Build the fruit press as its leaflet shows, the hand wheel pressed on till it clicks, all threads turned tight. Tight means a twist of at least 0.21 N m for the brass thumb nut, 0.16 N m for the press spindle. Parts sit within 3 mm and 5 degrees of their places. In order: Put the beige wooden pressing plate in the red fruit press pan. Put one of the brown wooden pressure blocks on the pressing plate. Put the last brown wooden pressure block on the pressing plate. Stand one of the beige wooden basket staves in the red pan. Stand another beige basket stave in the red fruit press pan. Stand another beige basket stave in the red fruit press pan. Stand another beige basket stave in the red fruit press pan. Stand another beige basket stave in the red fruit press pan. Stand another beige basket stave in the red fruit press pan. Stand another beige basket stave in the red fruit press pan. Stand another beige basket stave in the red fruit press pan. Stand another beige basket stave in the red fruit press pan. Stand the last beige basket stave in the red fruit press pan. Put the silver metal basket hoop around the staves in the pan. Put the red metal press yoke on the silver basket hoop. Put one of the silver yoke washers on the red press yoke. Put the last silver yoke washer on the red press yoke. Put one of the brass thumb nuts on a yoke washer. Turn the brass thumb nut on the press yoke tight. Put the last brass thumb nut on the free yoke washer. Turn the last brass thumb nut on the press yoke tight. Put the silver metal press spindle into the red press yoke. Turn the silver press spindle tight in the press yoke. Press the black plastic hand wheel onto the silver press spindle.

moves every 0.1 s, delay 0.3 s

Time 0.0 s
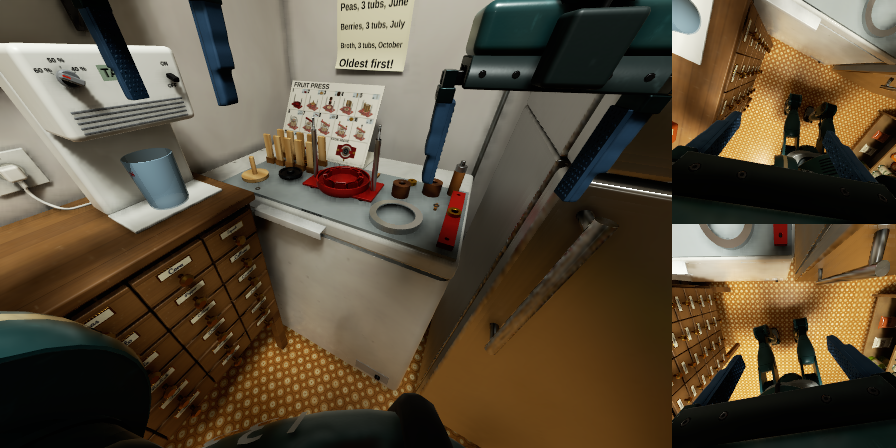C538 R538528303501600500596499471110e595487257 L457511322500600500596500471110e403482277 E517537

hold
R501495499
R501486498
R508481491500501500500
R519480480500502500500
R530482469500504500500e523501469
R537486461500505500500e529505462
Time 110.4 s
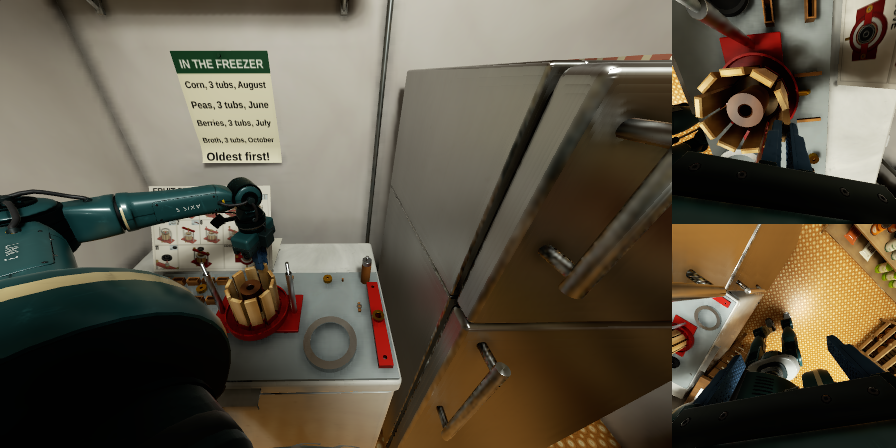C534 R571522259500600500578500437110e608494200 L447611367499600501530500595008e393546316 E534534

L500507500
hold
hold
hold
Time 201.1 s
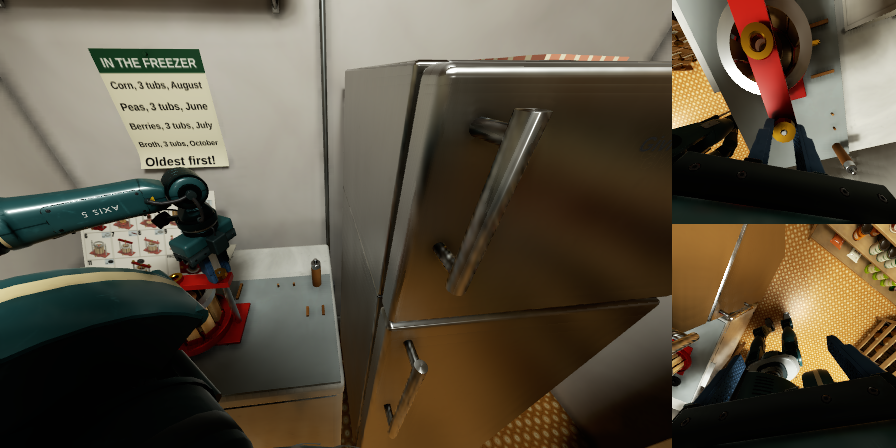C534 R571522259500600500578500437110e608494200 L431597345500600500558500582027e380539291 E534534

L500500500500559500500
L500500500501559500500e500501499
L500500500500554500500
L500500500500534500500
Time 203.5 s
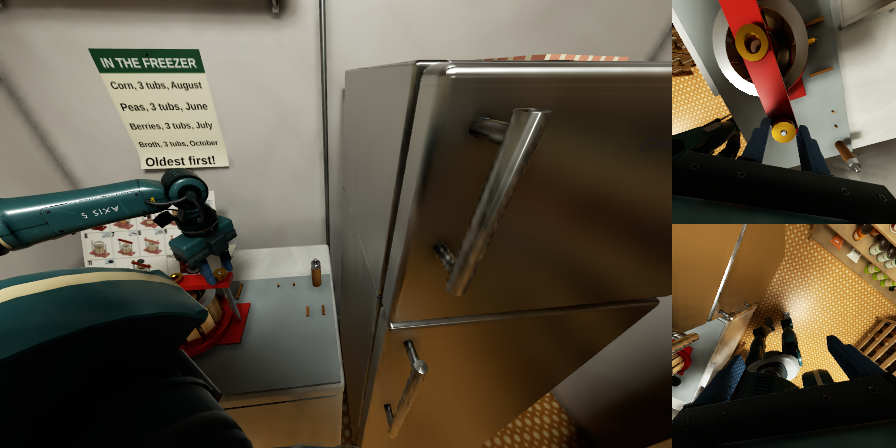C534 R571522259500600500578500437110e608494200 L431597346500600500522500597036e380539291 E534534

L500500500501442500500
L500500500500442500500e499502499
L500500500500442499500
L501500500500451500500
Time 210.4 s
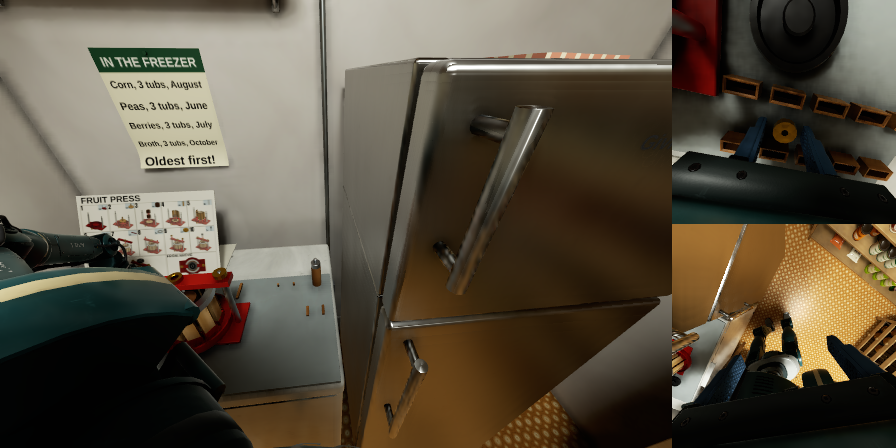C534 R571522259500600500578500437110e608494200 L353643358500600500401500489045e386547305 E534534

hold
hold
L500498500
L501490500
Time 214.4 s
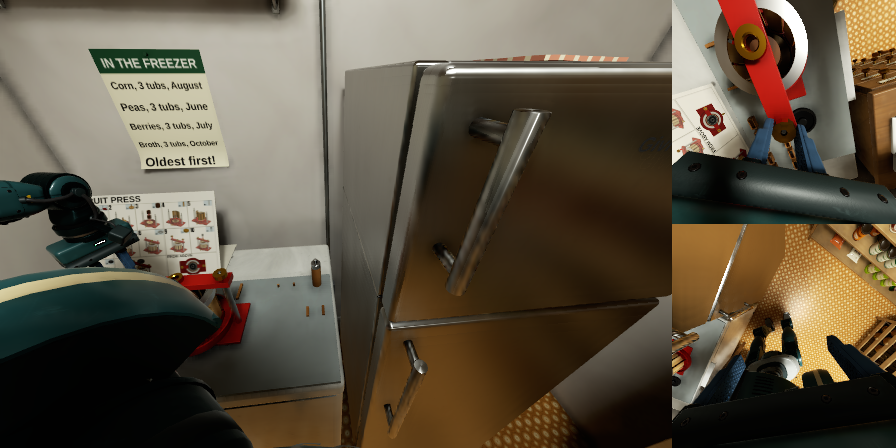C534 R571522259500600500578500437110e608494200 L380597340500600500439500421029e379526267 E534534

L500501500500556500500
L500501500500556500500e499507500
L500501500500555501500
L500501500500556501500e499506500
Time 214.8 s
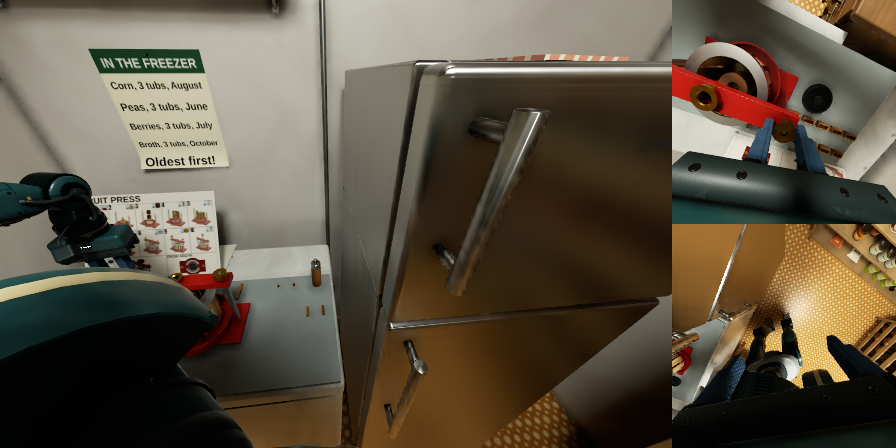C534 R571522259500600500578500437110e608494200 L380597340500600500400500494029e378528266 E534534

L500501500500556500500
L500501500500555500500e499506500
L500501500500555501500
L500501500500556500500e499506499
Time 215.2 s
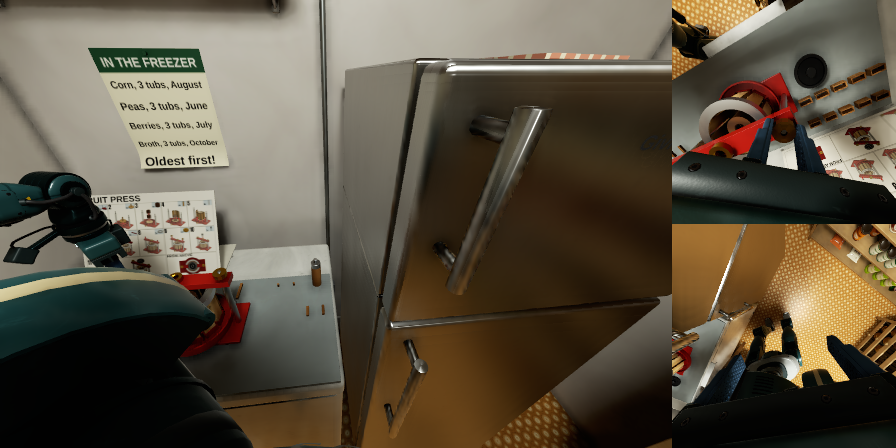C534 R571522259500600500578500437110e608494200 L380597340500600500429500571029e378531266 E534534

L500501500500556500500
L500501500500556500500
L500501500500555500500e499506498
L500501500500555500500
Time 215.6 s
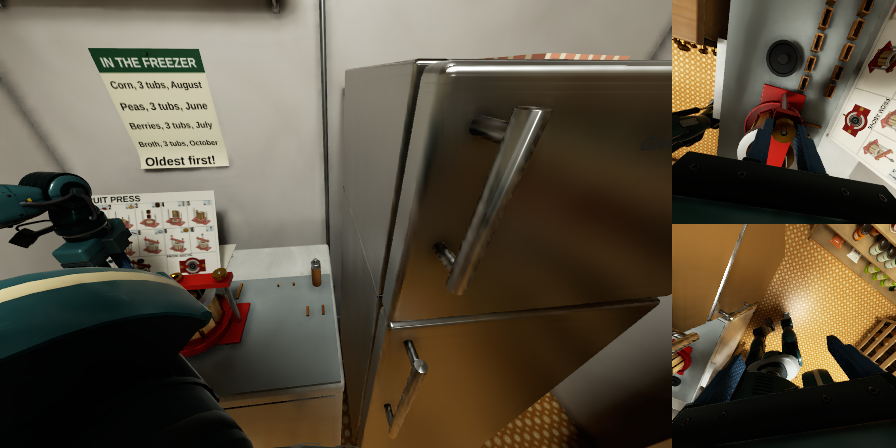C534 R571522259500600500578500437110e608494200 L380597340500600500495500600029e377532266 E534534

L500501500500556500500
L500501500500556500500e500503501
L500501500500552500500
L500501500500533500500
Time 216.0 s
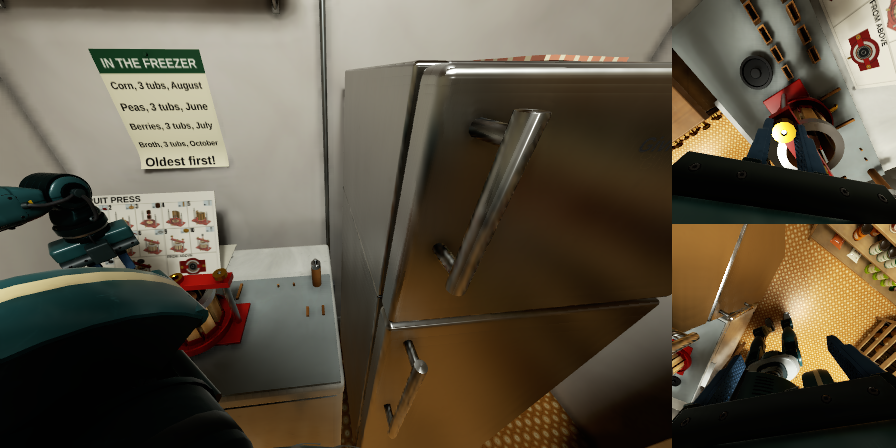C534 R571522259500600500578500437110e608494200 L380597340500600500571500570029e377535266 E534534

hold
hold
hold
L500501500500500500510
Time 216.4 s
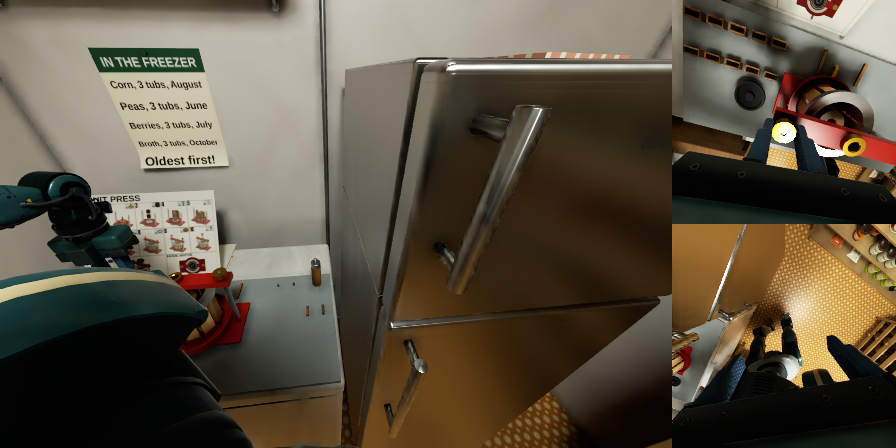C534 R571521259500600500578500437110e608494200 L380597340500600500599500517029e377535266 E534534

L500501500500500500507
hold
hold
L500500500500487500500e500501501
L500500500500464500500
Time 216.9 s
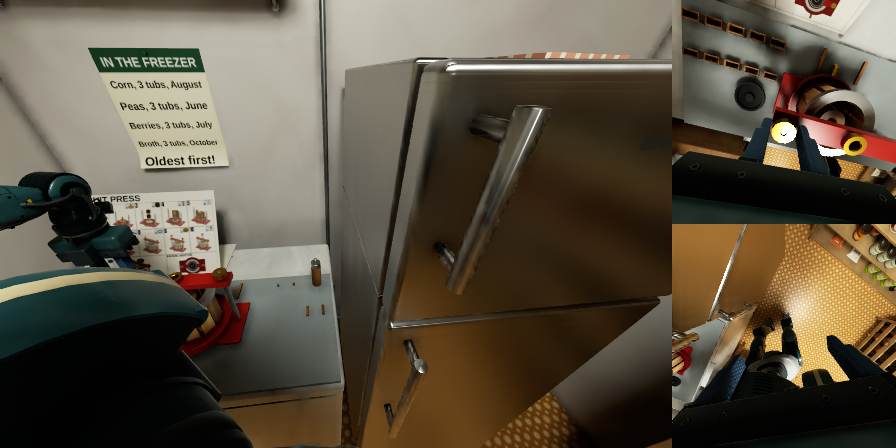C534 R571521259500600500578500437110e608494200 L380597340500600500599500517037e377535265 E534534

L500499501501449500500e500499500
L500499500500445500500
L500500500500444500500e500498500
L500500500500444500500
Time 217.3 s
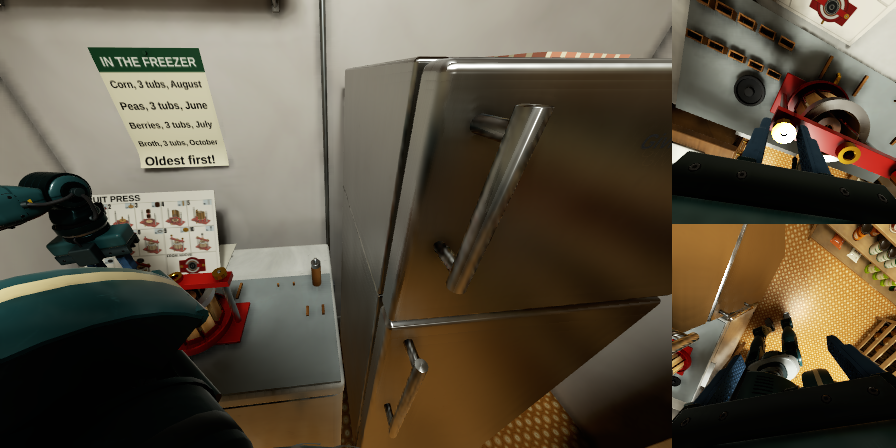C534 R571521259500600500578500437110e608494200 L380597340500600500586500550036e377534265 E534534

L500500500500444500500
L500500500500444500500e500498499
L500500500501444500500
L500500500501444500500
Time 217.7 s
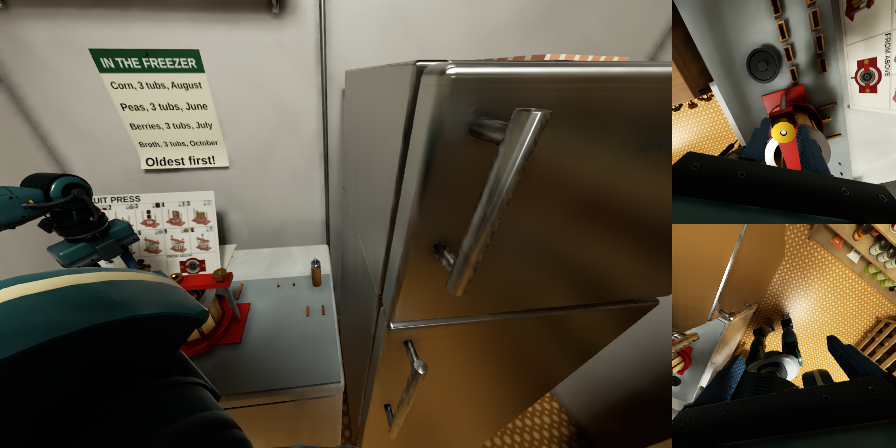C534 R571522259500600500578500437110e608494200 L380597340500600500520500598036e377533266 E534534

L500500500500444499500e501496500
L500500500500444499500
L500500500500444500500e501495502
L500500500500444500500
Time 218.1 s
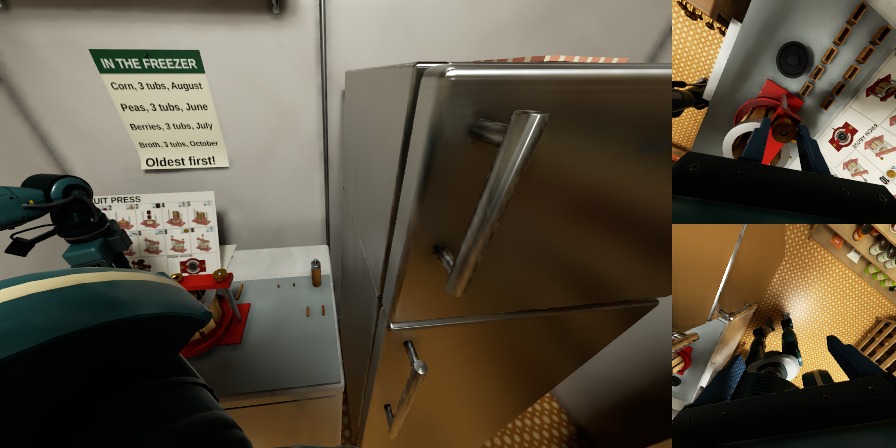C534 R571522259500600500578500437110e608494200 L380597340499600501439499579036e378532266 E534534

L500500500500444500500e501495501
L500500499500444500500
L500500500500444500500e501495500
L500500500500444500500
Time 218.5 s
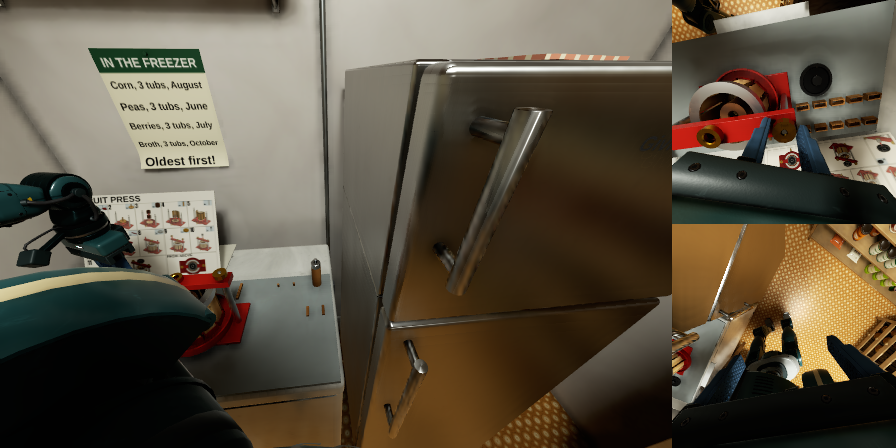C534 R571522259500600500578500437110e608494200 L380597340500600500400500506036e378529266 E534534

L500500500500445500500e501495501
L500500500500444500500
L500500500500444500500e501495501
L500500500500444500500
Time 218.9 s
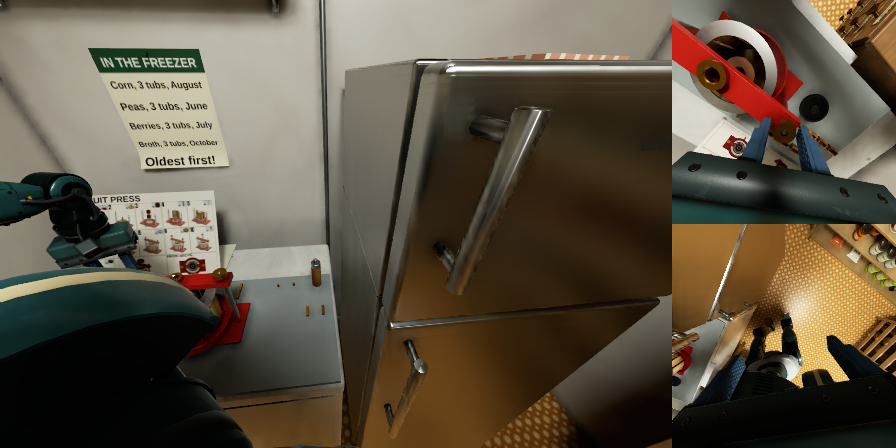C534 R571522259500600500578500437110e608494200 L380597340500600500422500437036e379527267 E534534

L500500500500444500500
L500500500500444500500e502492501
L500500500500453500500
L500500499500468500500
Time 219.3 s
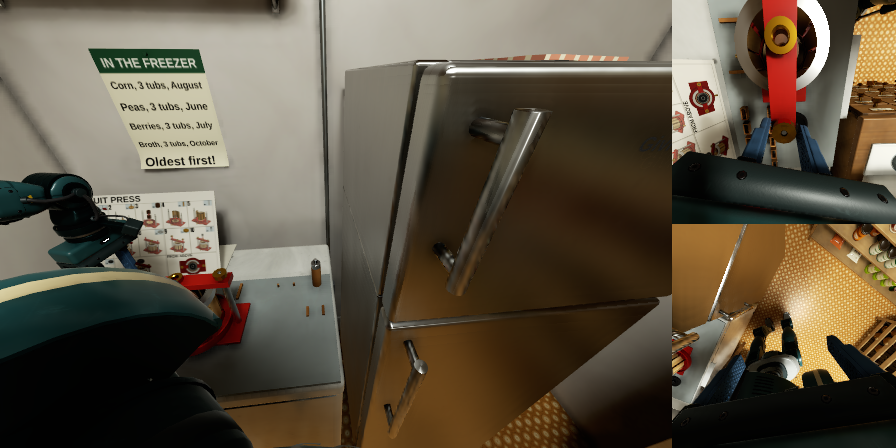C534 R571522259500600500578500437110e608494200 L380597340500600500496500400036e379524267 E534534

L500500500500483500464
hold
L500500500500499500500
hold
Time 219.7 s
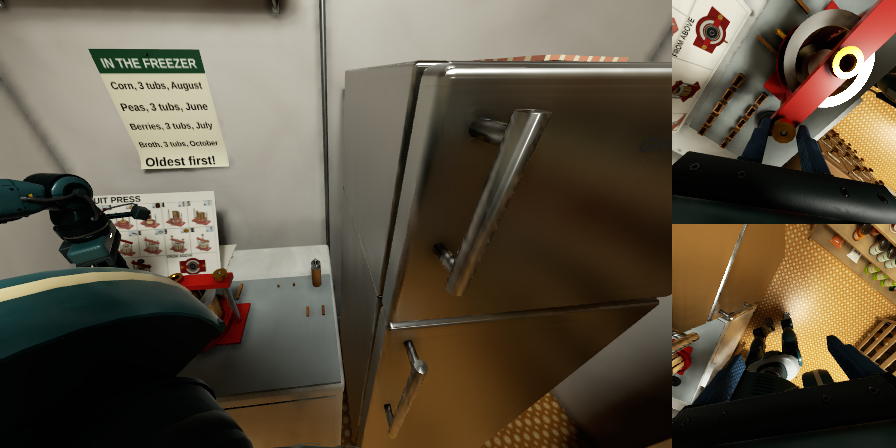C534 R571522259500600500578500437110e608494200 L380597340499600500562500422036e380521268 E534534

hold
hold
L500500500500513500500
L500500500500537500500e498508497
L500500500500553500500
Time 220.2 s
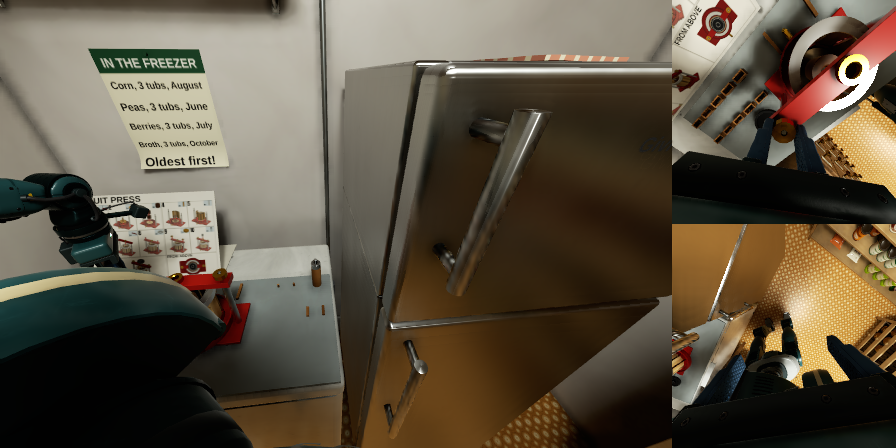C534 R571522259500600500578500437110e608494200 L380597340500600500564500423029e380521268 E534534

L500500500500557500500e497510497
L500500500500557500500
L500500500500558500500
L500500500500558500500e498508498
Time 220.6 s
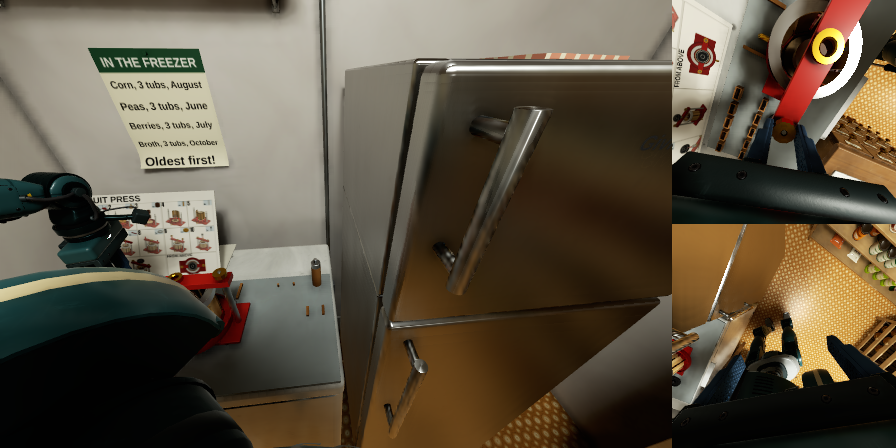C534 R571522259500600500578500437110e608494200 L380597340500600500512500401029e379524267 E534534

L500500500500558500500
L500500500500557500500e498509497
L500500500500558500500
L500500500500558500500
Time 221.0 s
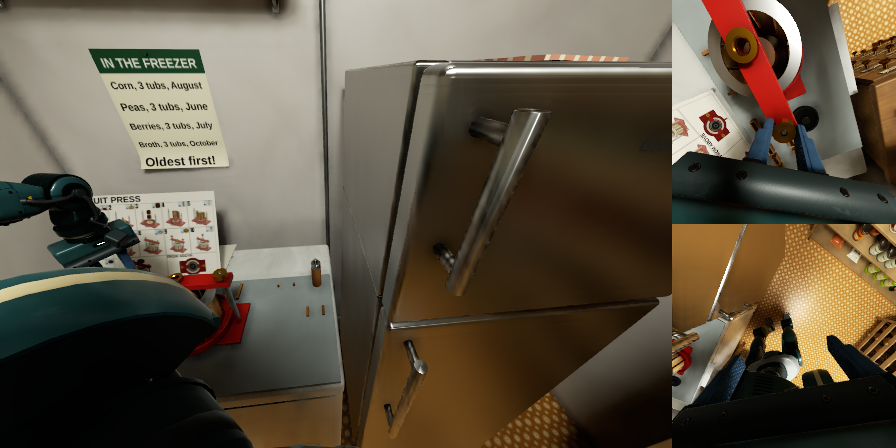C534 R571522259500600500578500437110e608494200 L380597340500600500431500427029e378527267 E534534

L500500500500557500500e499506499
L500500500500557500500
L500500500500558500500
L500500500500558501500e499506499
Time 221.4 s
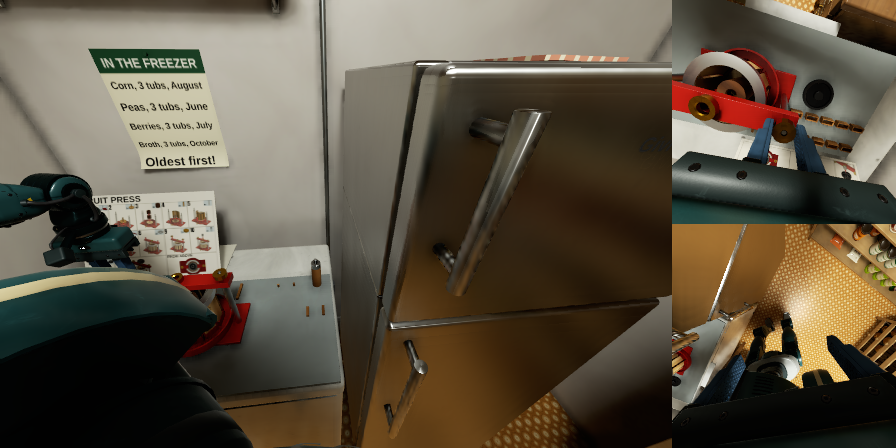C534 R571522259500600500578500437110e608494200 L380597340500600500400500507029e378530266 E534534

L500500500500558501500
L500500500500558500500
L500500500500557500500e499506499
L500500500500557500500
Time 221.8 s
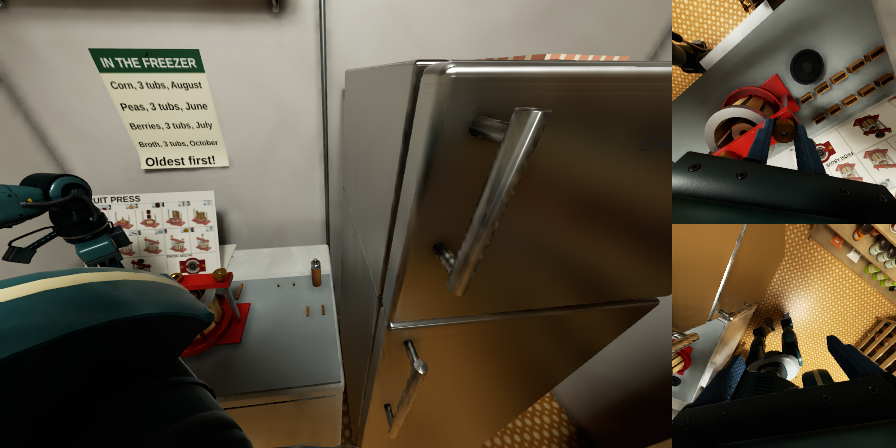C534 R571522259500600500578500437110e608494200 L380597340500600500433500574029e378531266 E534534

L500500500500558500500
L500500500500558501500e499506498
L500500500500558500500
L500500500500558500500
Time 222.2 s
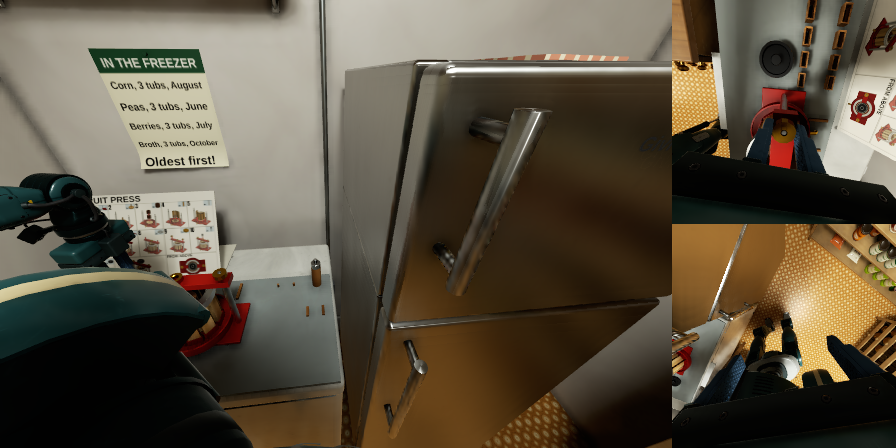C534 R571522259500600500578500437110e608494200 L380597340500600500524500597029e377533266 E534534

L500500500500558500500e500503500
L500499500500544500500
L500499500500521500500
L500499500500505500500
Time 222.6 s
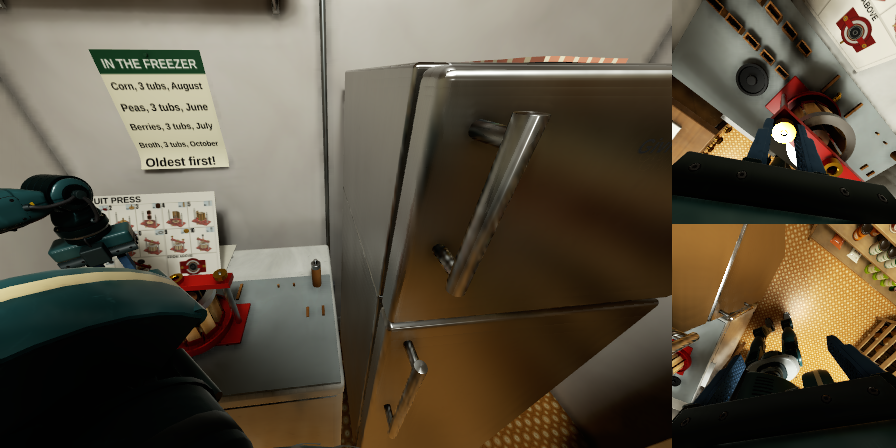C534 R571522259500600500578500437110e608494200 L380598340500600500590500543029e377536265 E534534

hold
hold
hold
hold
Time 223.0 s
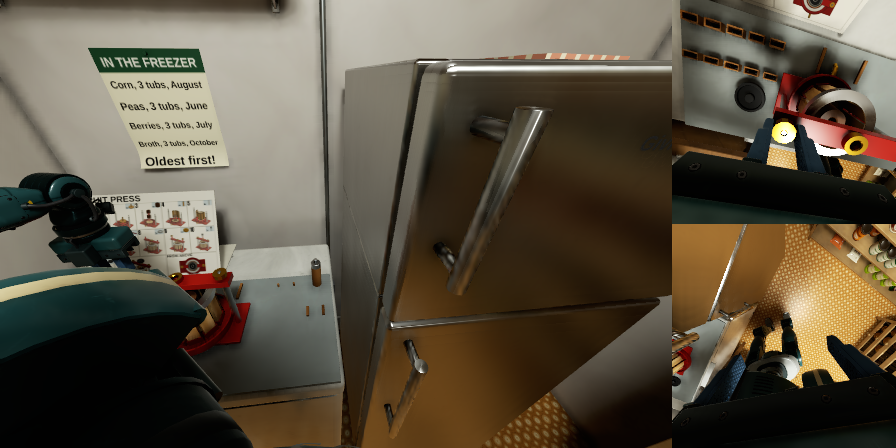C534 R571522259500600500578500437110e608494200 L380597340500600500599500515029e377536265 E534534

hold
hold
L500498500500500500510
L500498500500500500507
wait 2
L500501500500487500500
L500501500500464500500e500499500
L500500500500449500500
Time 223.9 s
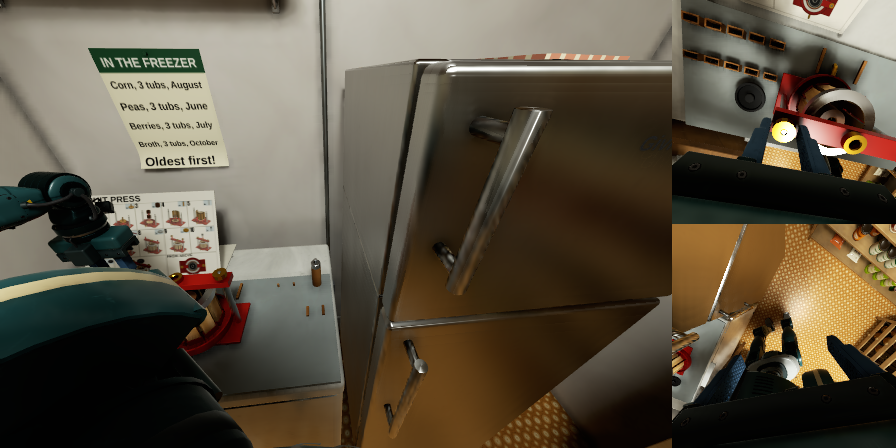C534 R571522259500600500578500437110e608494200 L380597340500600500599500515036e377535265 E534534

L500500500500444500500e500499499
L500500500500443500500
L500500500500443500500
L500500500501443500500e501495501
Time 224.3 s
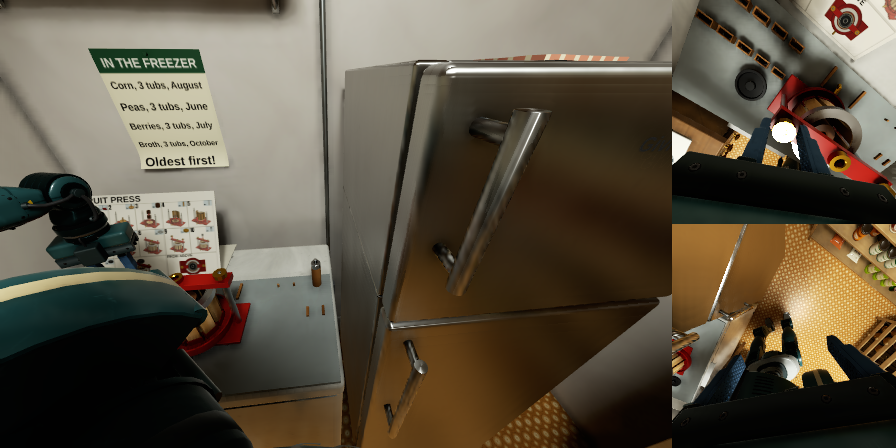C534 R571522259500600500578500437110e608494200 L380597340500600500575500566036e377535265 E534534

L500500500501443500500
L500500500500443499500e500499500
L500500500500444499500
L500500500500444500500
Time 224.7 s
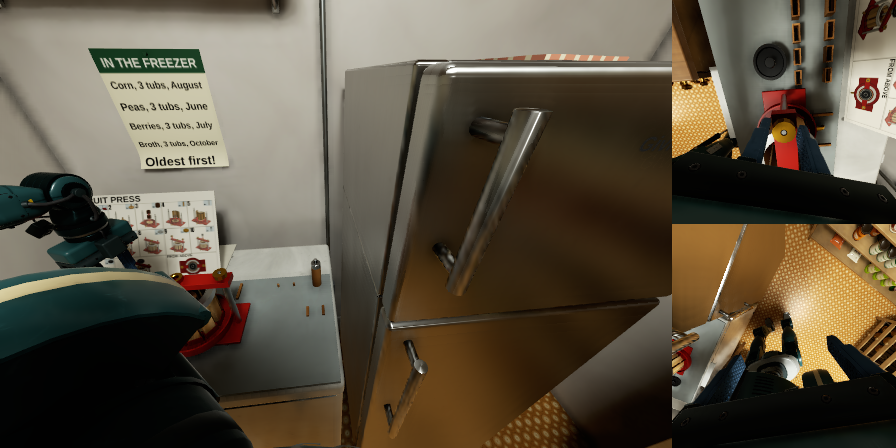C534 R571522259500600500578500437110e608494200 L380597340499600500509500600036e377533266 E534534

L500500500500443500500e501495501
L500500500500443500500
L500500500500443500500e501496501
L500500500500443500500
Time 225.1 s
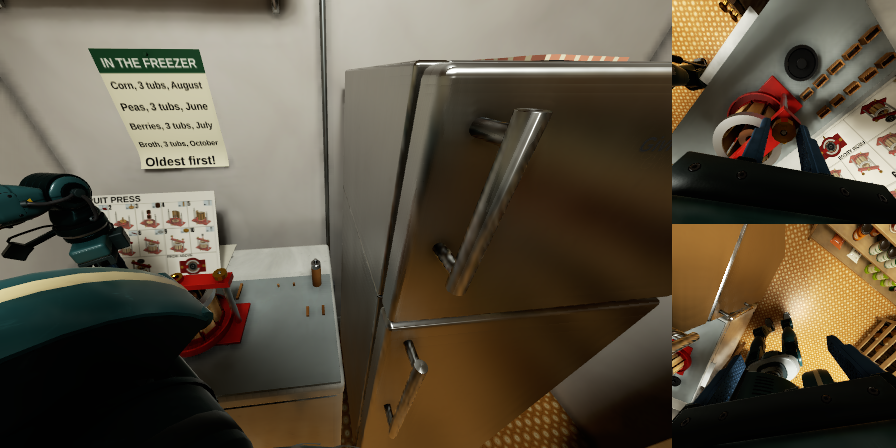C534 R571522259500600500578500437110e608494200 L380597340500600500423500564036e378531266 E534534

L500500500500443500500e501495500
L500500500500443500500
L500500500500443500500e501494501
L500500500500443500500
